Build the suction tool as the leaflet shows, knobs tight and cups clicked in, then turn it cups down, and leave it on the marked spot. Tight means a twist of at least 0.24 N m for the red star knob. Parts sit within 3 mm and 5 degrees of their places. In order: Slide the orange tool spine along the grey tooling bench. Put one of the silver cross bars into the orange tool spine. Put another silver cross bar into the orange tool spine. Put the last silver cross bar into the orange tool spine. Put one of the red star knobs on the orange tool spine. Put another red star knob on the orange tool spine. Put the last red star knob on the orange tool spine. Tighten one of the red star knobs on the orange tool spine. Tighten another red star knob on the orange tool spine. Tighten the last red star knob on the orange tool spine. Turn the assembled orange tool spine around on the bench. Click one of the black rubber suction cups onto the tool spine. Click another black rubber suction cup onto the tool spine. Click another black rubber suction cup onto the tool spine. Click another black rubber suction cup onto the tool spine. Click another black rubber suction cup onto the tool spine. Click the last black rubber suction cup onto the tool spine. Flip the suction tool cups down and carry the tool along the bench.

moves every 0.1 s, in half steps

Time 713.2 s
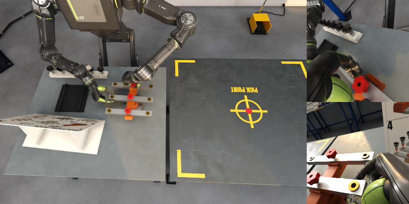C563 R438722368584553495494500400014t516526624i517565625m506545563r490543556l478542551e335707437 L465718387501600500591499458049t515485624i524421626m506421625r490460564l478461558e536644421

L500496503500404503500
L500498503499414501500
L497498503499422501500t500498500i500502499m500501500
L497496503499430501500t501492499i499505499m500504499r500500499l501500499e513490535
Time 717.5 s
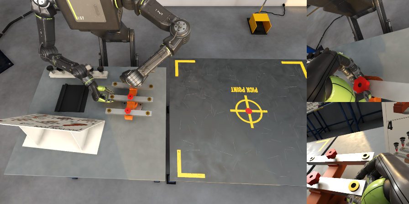C563 R438722368585553495494500400014t516526624i517565625m506545563r490543556l478542551e335707437 L465718387500600500549500413023t522473624i523433625m504437624r490457556l478458551e527647409

L497498503500500500500
Lt491465485
hold
Lt489466485
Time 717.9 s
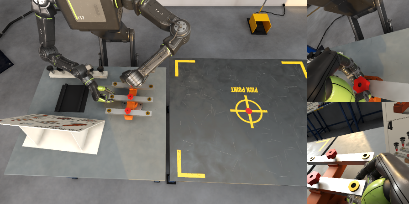C563 R438722368585553495494500400014t516526624i517565625m506545563r490543556l478542551e335707437 L465718387499600500549501413023t521472624i523433625m505437624r490457556l478458551e527647409

L499498501500500500500
hold
Lt489466485i499517495
hold
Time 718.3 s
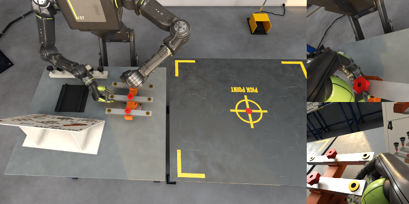C563 R438722368585553495494500400014t516526624i517565625m506545563r490543556l478542551e335707437 L465718387499600501550501413023t519472624i523433625m505436624r490457556l478458551e527647410

hold
L497496506t496481494i499510497m501507497
L497496508499500499500t501498500i499501500m500501500
L497496508499496499500t501502500i499498500m500498500
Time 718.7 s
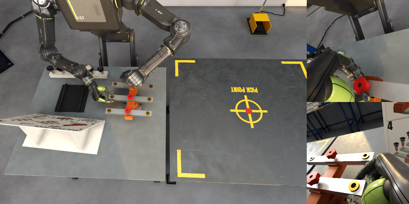C563 R438722368585553495494500400014t516526624i517565625m506545563r490543556l478542551e335707437 L465718387499600500551501414026t519475625i523433625m505436625r490457556l478458551e527647410

L497496506499494499500t500503499i500495500m500496500
Lt499508499i500490500m500490500r500501502l500501501
L499498501499498499500t497507499i500494500m501490500r500500504l501502503
Lt497506500i500497500r500501504l501503504
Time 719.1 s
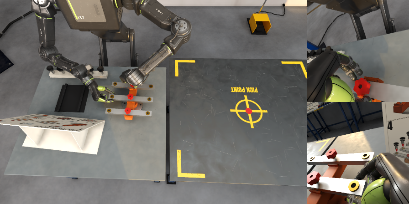C563 R438722368585553495494500400014t516526624i517565625m506545563r490543556l478542551e335707437 L465717387500600500553500415043t517483624i523424625m505426625r490458559l478460553e528647410

Lt497501500r500502506l501501505
L500498503500492500500r500502505
L500498503500458500500r500501505l500500503
L500498500500420500500r500500502
